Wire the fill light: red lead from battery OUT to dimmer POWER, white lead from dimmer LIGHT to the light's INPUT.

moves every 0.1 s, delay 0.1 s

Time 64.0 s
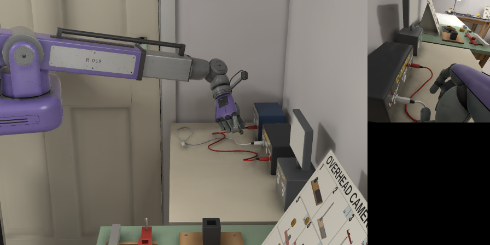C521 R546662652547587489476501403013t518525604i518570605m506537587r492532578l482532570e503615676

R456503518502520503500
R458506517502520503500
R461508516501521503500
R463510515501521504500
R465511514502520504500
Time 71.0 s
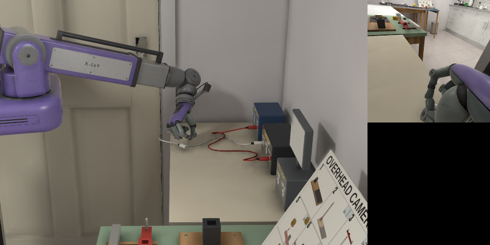C521 R507672652537586465431500427000t517542602i524551601m507532570r492529564l483531557e483624681

R516492464500491499500l500500501
Rt502508496i498495497
R501499497
Rt502508495i498493496l501500500
R499500500500500500500t502505496i501495496m500500499r500500498l500500499
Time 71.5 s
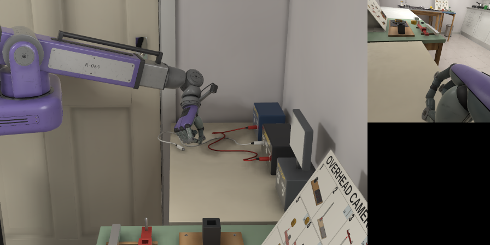C521 R513669639541586470441500419000t516544602i522552602m507532570r492529564l482531557e484621669

R498500504500501500500t502499499i501501499m500500503r500500502l501500502
R495500509500503500500t501490502i499510502m500501511r500501506l500501509
R491501518500505500500t500486500i498517503m500502511r499503513l500501512
R487502525500508500500t500487502i498515503m500502509l500501509
R485503532500510500500t500491502i498508502m499503508l500501504
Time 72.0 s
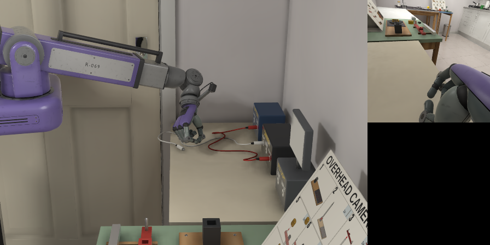C521 R511669642540586468438500421000t517536603i520560603m507533578r492530571l482531563e484621673

R484503535500510500500t501496501r500501503l500501502
R484503533500510500500l500501502
R485502529500509500500t500500499m500501502r500500501l500501504
R489502521500507500500
R494501512l500500502
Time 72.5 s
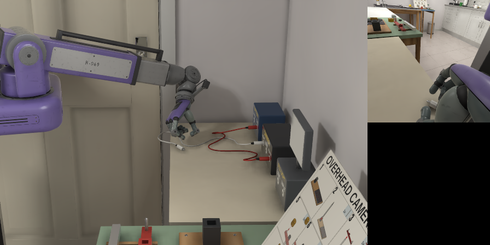C521 R503671658535585461426500433010t518527604i518569605m506536586r491532578l482532569e483623687

R497500505
hold
hold
R500500499500501500500i499500500
R498502498
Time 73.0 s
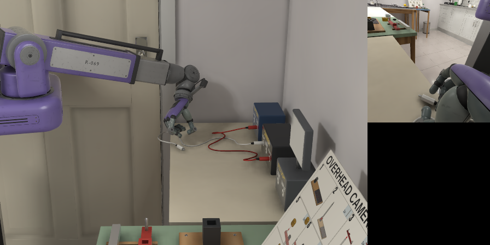C521 R502671662534585460424500435010t517527604i518569605m506536587r491532579l482532570e483623690

R496505495
R493510491
R491514489501501500500
R491515490
R493513493500501500500
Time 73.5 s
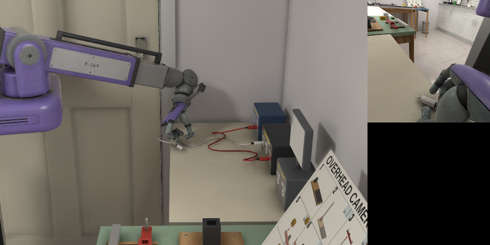C521 R499675659534585460423500436010t517527604i517569606m506536587r491532579l482532570e481626687

R496511496500501500500
R498510497
R499509498
R500507499
R500506500
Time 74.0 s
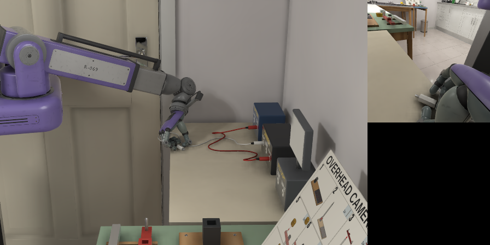C521 R497681657533585459422500437010t517527604i518568605m506536587r491532579l482532570e480631686

Rt500504500i500498501
Rt500505500i500497501
hold
Ri500497501
Ri500497501
Ri500497501
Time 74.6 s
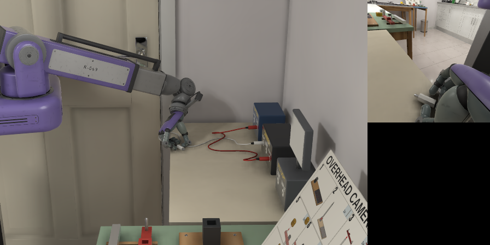C521 R497681657533585459423500437007t519529604i519566604m506536587r491532579l482532570e480631686

Rt498503500i500497501
Rt498504500i500497501
Ri500497500
Rt498504500i500496500
Rt498504500i500496500
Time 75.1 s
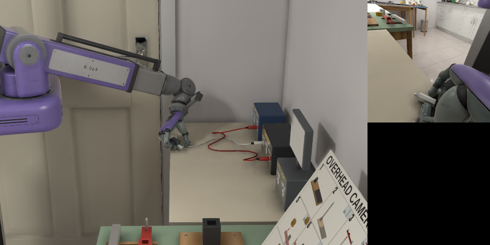C521 R497681657533585460422500437002t520532604i519561603m506536587r491532579l482532570e480631686

Rt498504500
Rt498501500i500499500
Rt498506498i501495498m500499498r500499497l501500498
Rt499510496i502492496m500498496r500499496l502499496
Rt499511495i502491495m500498496
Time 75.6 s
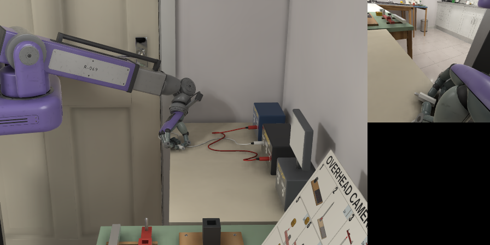C521 R497681657533585460422501437000t520533603i519558603m506536586r491532578l482532570e480631686

Ri502490495m500498496r500499496l502499496
Rt498510495m501498496r500499496l502500496
Rm501499496r500499496l501499496
R501503498t498511494i494492495m501499496r500499496l501499496
Rm500499496r500499496l500499496
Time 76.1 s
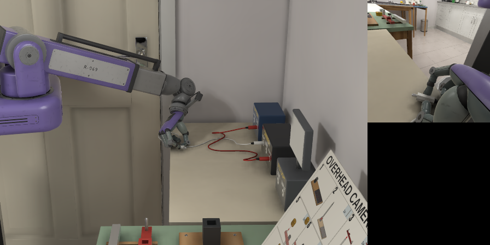C521 R497681657534585460422501437000t520535604i527556603m507533580r491530573l484531563e480631686

Ri496491494m500499496r500499496
Ri501489493m500499496r500499496
Rm500499496r500499496l501501498
hold
Ri496490494m500500497r500500496l500501499
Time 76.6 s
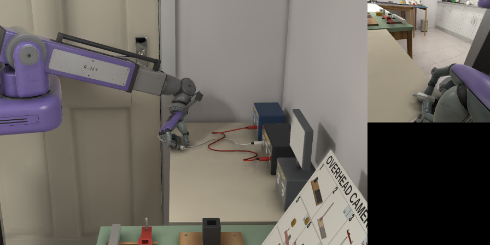C521 R497681657533585460422501437000t520536604i526557604m507532574r492528568l483530559e480631686

hold
hold
R500499499i494491495m500501498r500500497
R501494498
R502486495500499501500
